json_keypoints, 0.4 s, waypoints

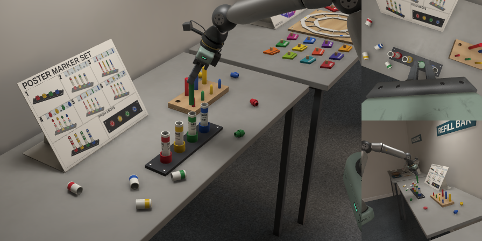R 612 -194 1010, 44 -5 -90, -11 -99 0, 16. Base. Camera 529 1259 1712, 7 -86 -51, -100 -7 -1
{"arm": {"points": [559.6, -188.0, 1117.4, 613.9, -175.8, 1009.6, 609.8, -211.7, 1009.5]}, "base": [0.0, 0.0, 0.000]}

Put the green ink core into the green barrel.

{"arm": {"points": [555.7, -174.2, 1099.5, 609.0, -169.3, 991.6, 607.0, -189.2, 991.6]}, "base": [-0.1, 0.0, 0.000]}
